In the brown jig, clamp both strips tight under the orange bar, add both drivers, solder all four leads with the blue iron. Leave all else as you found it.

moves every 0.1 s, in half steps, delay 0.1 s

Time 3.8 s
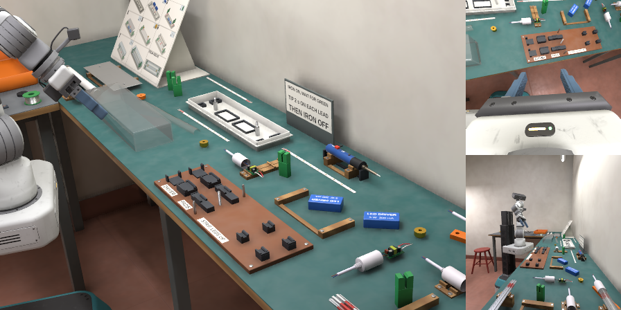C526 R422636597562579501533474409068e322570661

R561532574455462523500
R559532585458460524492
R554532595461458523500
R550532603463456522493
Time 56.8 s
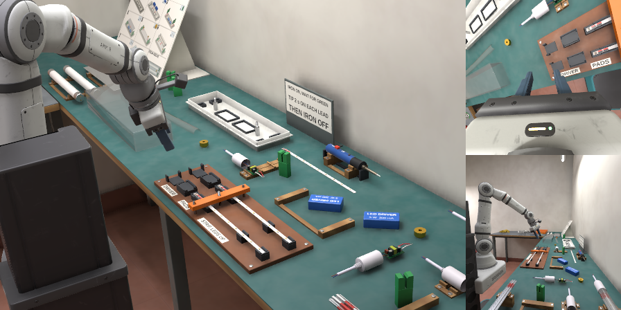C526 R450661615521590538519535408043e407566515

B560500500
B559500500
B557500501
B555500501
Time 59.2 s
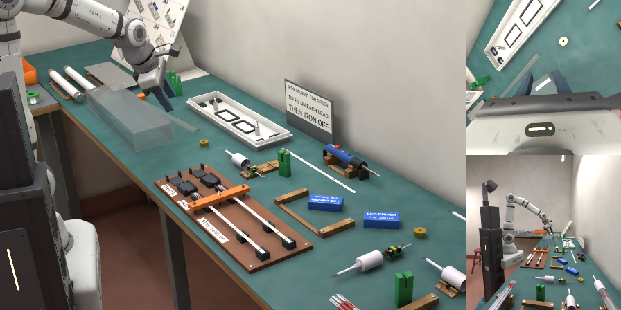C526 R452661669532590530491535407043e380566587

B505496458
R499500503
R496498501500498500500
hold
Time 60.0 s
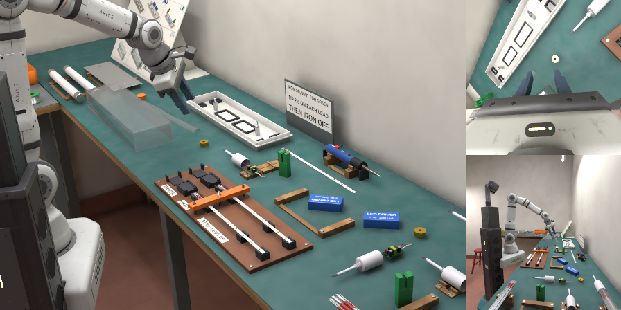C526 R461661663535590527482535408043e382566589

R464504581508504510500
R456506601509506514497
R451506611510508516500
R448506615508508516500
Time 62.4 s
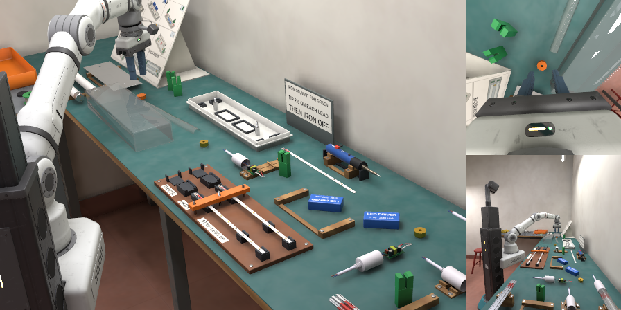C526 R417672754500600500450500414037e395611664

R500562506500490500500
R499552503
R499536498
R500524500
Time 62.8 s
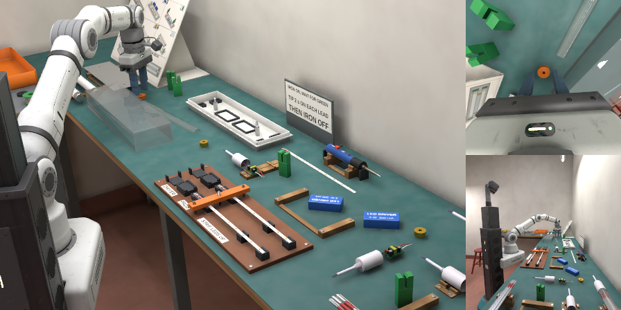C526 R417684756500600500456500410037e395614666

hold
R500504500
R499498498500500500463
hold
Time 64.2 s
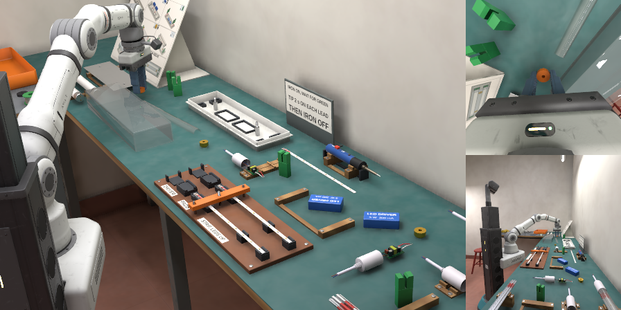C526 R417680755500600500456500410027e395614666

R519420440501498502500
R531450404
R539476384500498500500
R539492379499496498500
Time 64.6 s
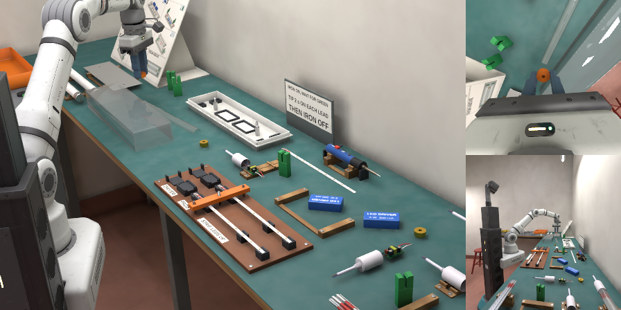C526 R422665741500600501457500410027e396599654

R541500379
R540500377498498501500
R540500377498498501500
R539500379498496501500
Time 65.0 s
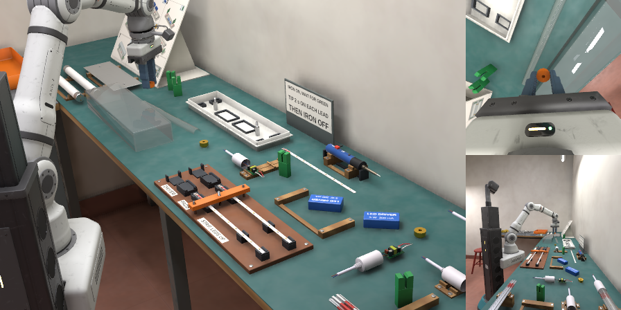C526 R431665715500600501459501409027e396583634

R539498379
R541498379500498500500
R541498379500498500500
R541500379
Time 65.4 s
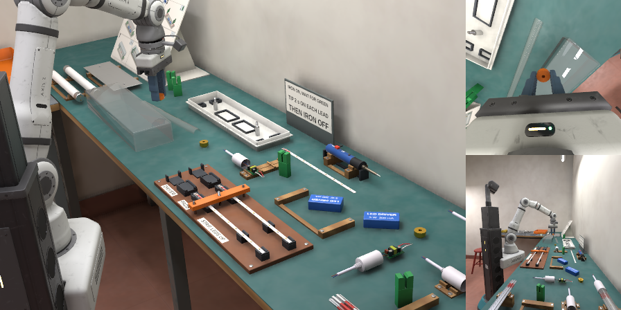C526 R440665689500600501461501408027e395574617

R539500379497498499500
R539500379497496499500
R542498381
R542500381500498500500
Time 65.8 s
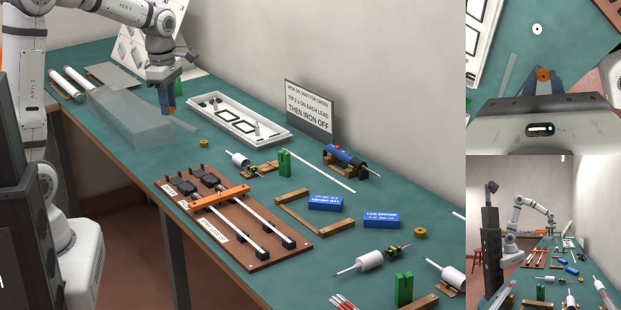C526 R449665663500600501463501407027e392569602

R541500379500498500500
R541498379498496501500
R542498381
R542500381497498499500
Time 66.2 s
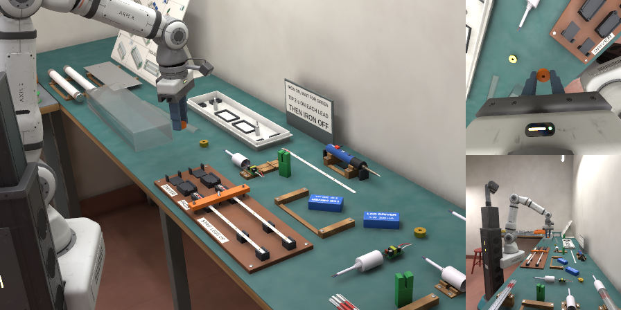C526 R458665637499600501465501406027e388567592

R544498380499498498500
R544498380499496498500
R544500380
R543500378498498501500
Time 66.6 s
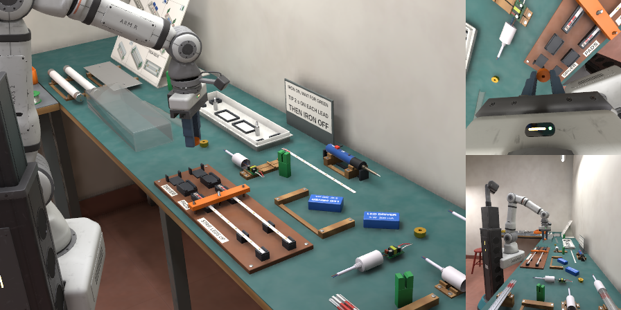C526 R467665612500600501467501406027e387566586

R543500378498498501500
R544502382
R538516399497498499500
R530532419
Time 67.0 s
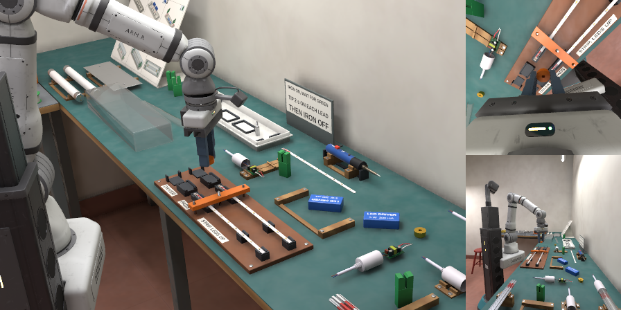C526 R475666587500600501468501405027e391567583

R519540453498498501500
R509538484
R504524499
R503508501499500498500
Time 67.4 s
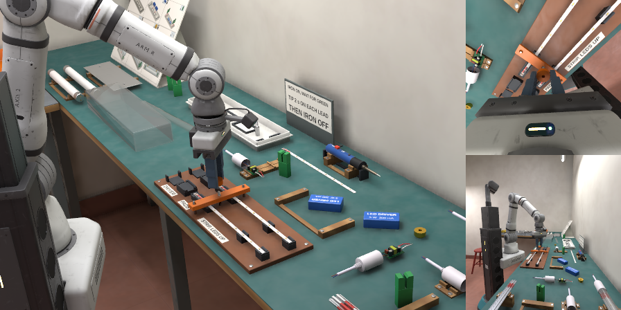C526 R479674578500600500469500405027e398568581

R500500500
hold
R500500500
R504508499500498500500
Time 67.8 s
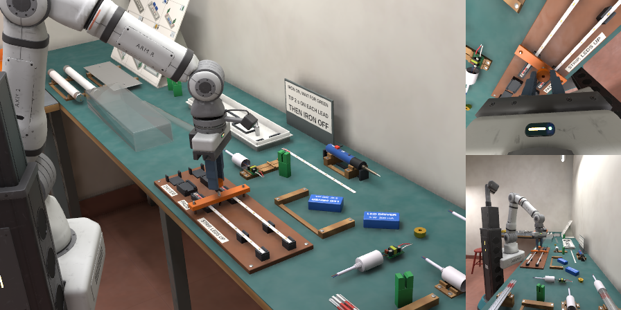C526 R479674578500600500469500405027e399568581

R505516496500496500500
R503520497
R500516500
R498510501
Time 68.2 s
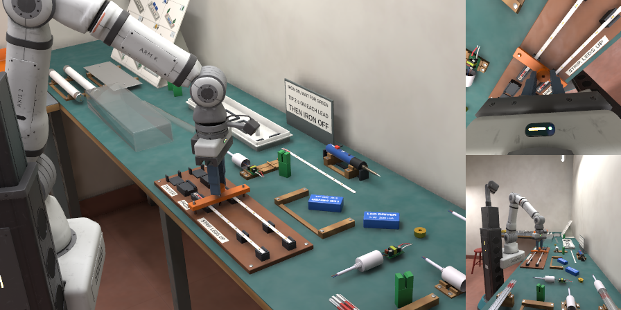C526 R479678578500600500470500405027e401569581

hold
R500500500
hold
R500500500500504500500
R500500500500522500500
R500500500500546500500
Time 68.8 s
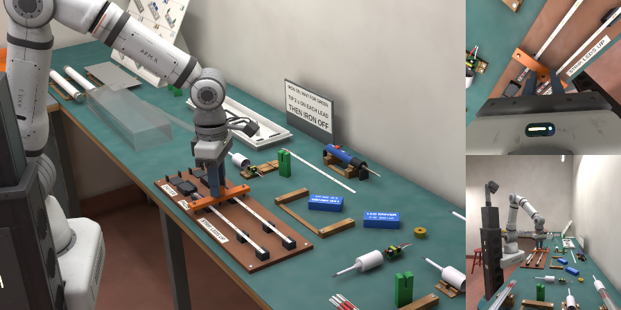C526 R479678578500600500469500405027e401569581

R500500500500576500500
R500500500500600500500
R500500500500610500500
R500500500500612500500
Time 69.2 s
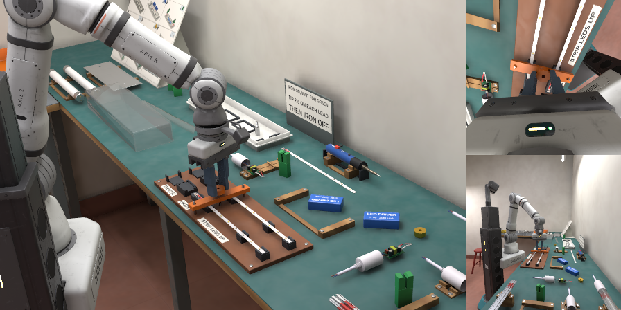C526 R479678578500600500426501432027e401569581

R500500500500612500500
R500500500500612500500
R500500500498612501500
R498500501499612503500
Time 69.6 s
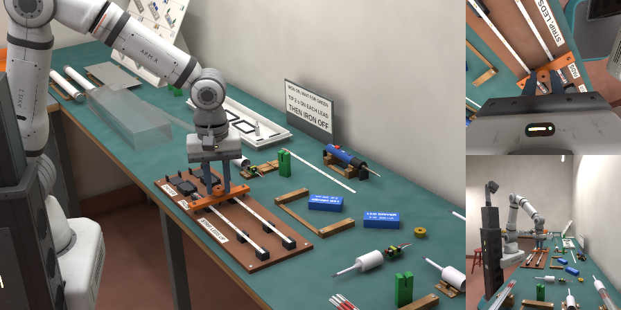C526 R479678578501600501400501508027e401569581

R497500499500612500500
R498500501500612500500
R498500501501612502500
R498500501501612502500
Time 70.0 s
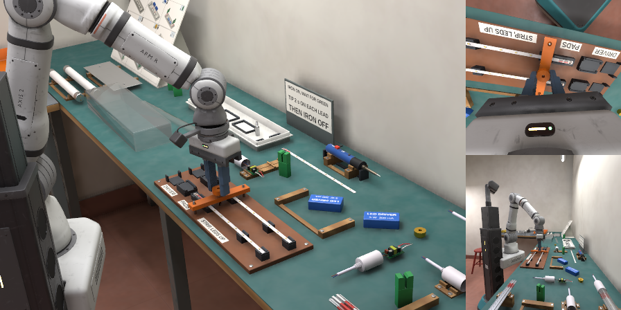C526 R480678578501600500438500578027e401569581

R498500501501612502500
R496500501501612502500
R496500501501612502500
R496500501501612502500
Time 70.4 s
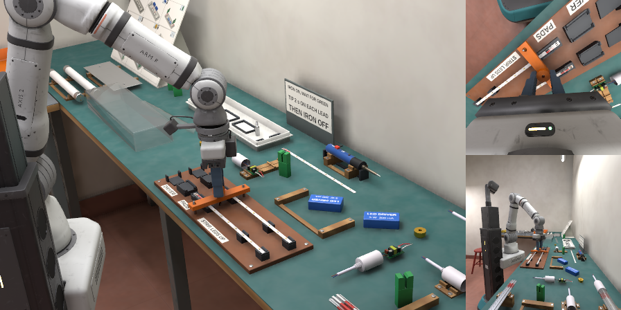C526 R480678578501600500515499599027e401569581

R496500501501612502500
R497500503501612502500
R497500503501612502500
R497500503501612502500
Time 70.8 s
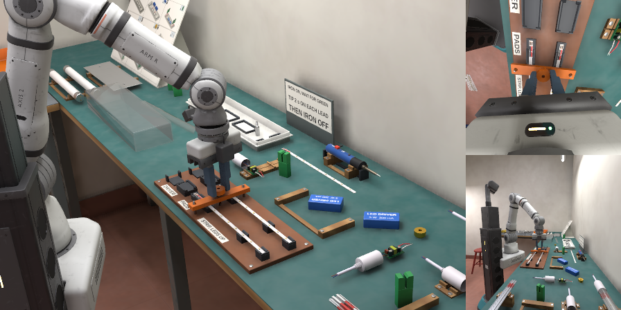C526 R480679578501600500583499556027e401569581

R499500503501612502500
R499500503501612502500
R499500503501612502500
R499500503501612502500
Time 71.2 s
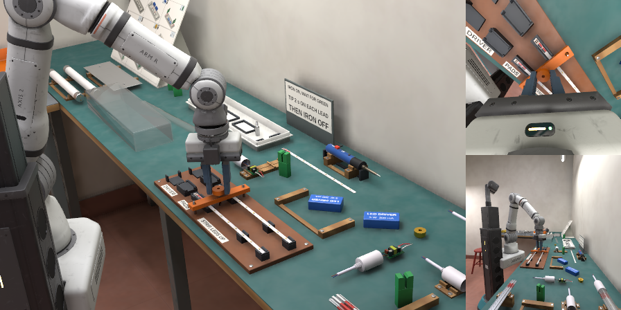C526 R479679578501600500597499477027e401569581

R499500503501612502500
R499500503501608502500
R501500502501590502500
R501500502500564500500
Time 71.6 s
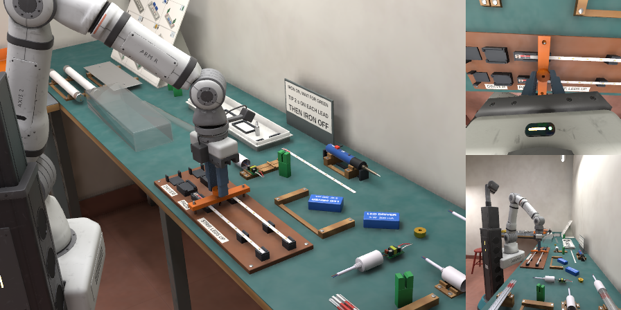C526 R479679578500600500551500414027e401569581

R501500502500534500500
R501500502500512500500
hold
hold
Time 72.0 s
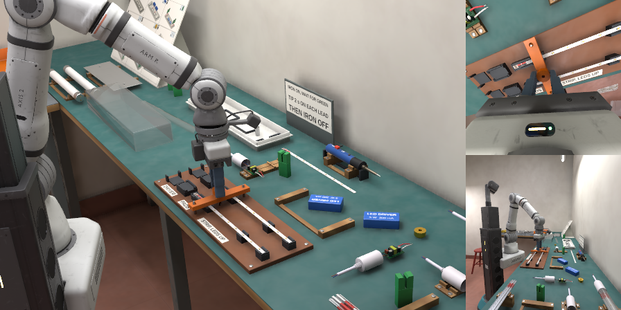C526 R479679578500600500522500403027e402569581

R501500502500500500510
R501500502500500500508
hold
hold
R500500500500496500500
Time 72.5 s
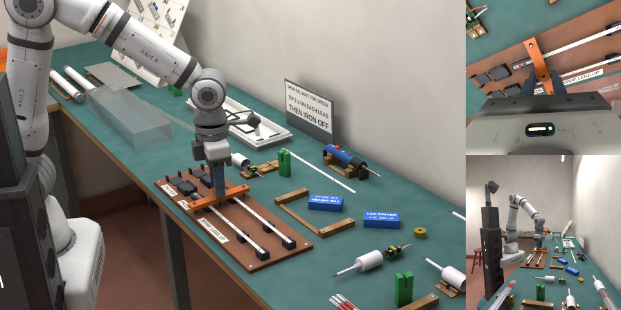C526 R479679578500600500522500402036e402569581

R500500500500476500500
R500500500502452499500
R500500500502422499500
R500498500500400500500
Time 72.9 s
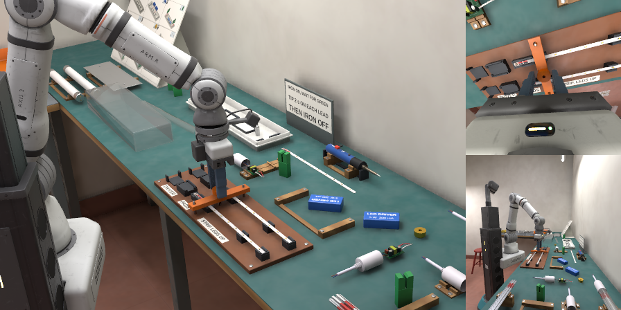C526 R479679578500600500539500408035e402569581

R500498500500390500500
R500500500500390500500
R500500500502390499500
R500500500502388499500
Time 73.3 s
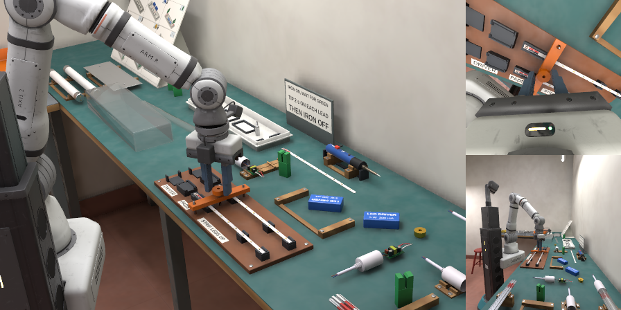C526 R479679578500600500592500460035e402569581

R500500500500388500500
R500500500500388500500
R500500500500388500500
R500500500500388500500
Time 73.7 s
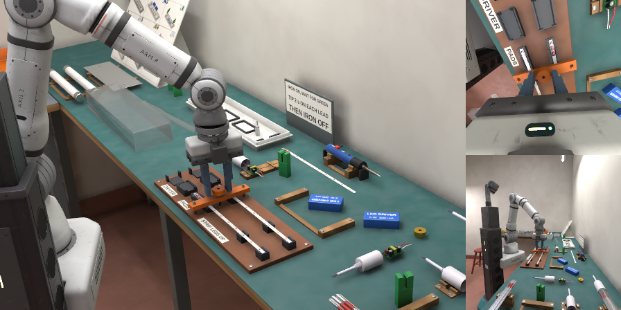C526 R479679578500600500592500540035e402569581

R500500500500388500500
R500500500502388499500
R500500500502388499500
R500500500500388500500
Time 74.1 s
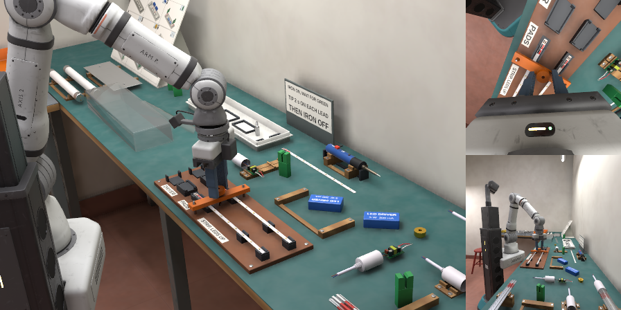C526 R479679578500600501533499595035e402569581

R500500500500388500500
R500498500500388500500
R500498500500388500500
R500500500500388500500
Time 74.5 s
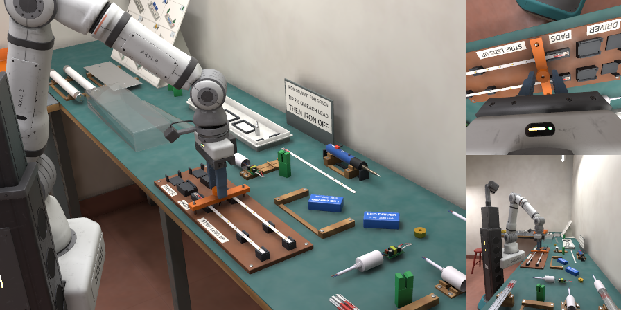C526 R479679578500600501453500588035e402569581

R500500500500388500500
R500500500502388499500
R500500500502388499500
R500500500500388500500
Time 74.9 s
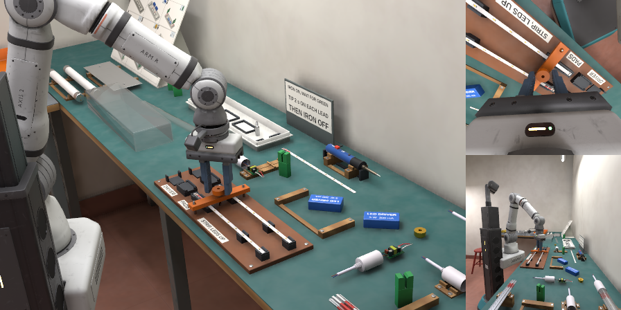C526 R479679578500600501403500525035e402569581

R500500500500388500500
R500500500500388500500
R500500500502390499500
R500500500502392499500
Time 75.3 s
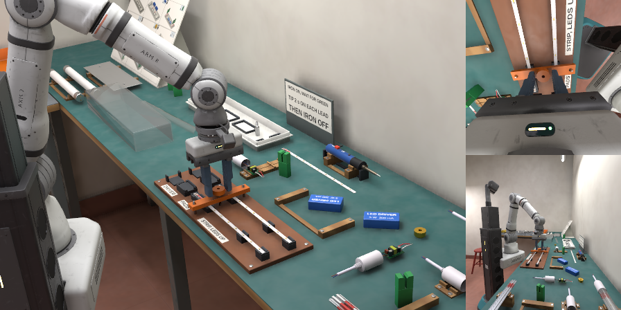C526 R479679578500600500416500446035e402569581

R500500500502412499500
R500500500500436500500
R500500500500464500500
hold
